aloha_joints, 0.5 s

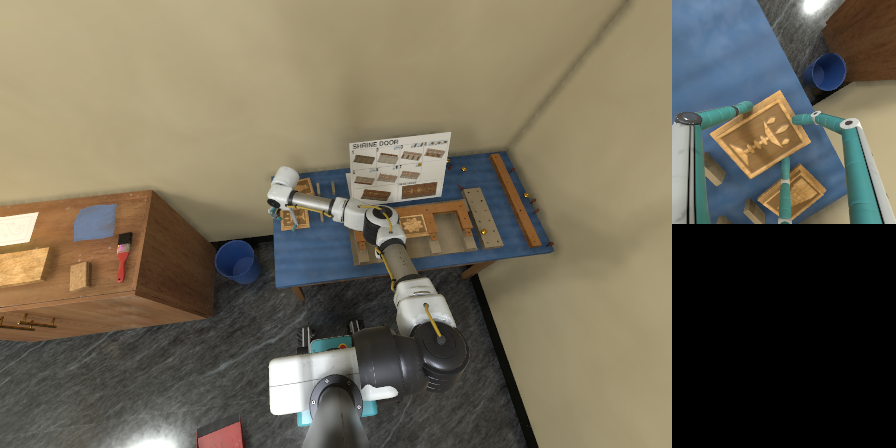R joints 67 3 -87 67 72 -75 34, 620 132 44, 0 16 -99, 87 49 8, 83, tips 0 -59 199, 16 11 196, -55 34 200. Torso joints 452. Base. Camera 43 -11 1156, 43 -6 -90, -13 -99 0
[1.174, 0.046, -1.510, 1.161, 1.249, -1.307, 0.595, 0.47, 0.000, -0.059, 0.199, 0.016, 0.011, 0.196, -0.055, 0.034, 0.200, 0.452, 0.000, 0.000, 0.000]

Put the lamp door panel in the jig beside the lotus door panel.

[1.222, 0.285, -1.462, 1.517, 1.282, -1.411, 0.692, 0.39, 0.000, -0.030, 0.196, 0.004, 0.004, 0.191, -0.023, 0.000, 0.195, 0.453, 0.000, 0.000, 0.000]
